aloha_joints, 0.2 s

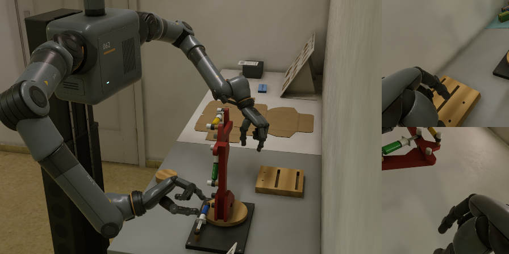R joints 49 81 -106 94 -105 -69 146, 510 -262 220, 92 19 -34, 12 68 72, 12, tips 16 27 123, 25 67 125, 6 44 75, -13 40 67. L joints -3 76 -34 118 45 -27 37, 473 293 132, -3 -22 -98, -97 24 -2, 35, tips 17 -11 124, 27 -81 125, 6 -44 75, -13 -41 66. Torso joints 760. Base. Camera 964 -1222 907, -40 82 -41, 90 43 -1
[-0.055, 1.326, -0.595, 2.062, 0.794, -0.472, 0.648, 0.36, 0.017, -0.011, 0.124, 0.027, -0.081, 0.125, 0.006, -0.044, 0.075, -0.013, -0.041, 0.066, 0.862, 1.413, -1.853, 1.639, -1.828, -1.201, 2.545, 0.13, 0.016, 0.027, 0.123, 0.025, 0.067, 0.125, 0.006, 0.044, 0.075, -0.013, 0.040, 0.067, 0.760, 0.000, 0.000, 0.000]

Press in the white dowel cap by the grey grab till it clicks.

[-0.035, 1.316, -0.595, 2.093, 0.636, -0.594, 0.649, 0.36, 0.017, -0.011, 0.124, 0.027, -0.081, 0.125, 0.006, -0.044, 0.075, -0.013, -0.041, 0.067, 0.863, 1.413, -1.853, 1.641, -1.827, -1.200, 2.543, 0.13, 0.016, 0.026, 0.123, 0.025, 0.067, 0.125, 0.006, 0.044, 0.074, -0.013, 0.040, 0.067, 0.760, 0.000, 0.000, 0.000]
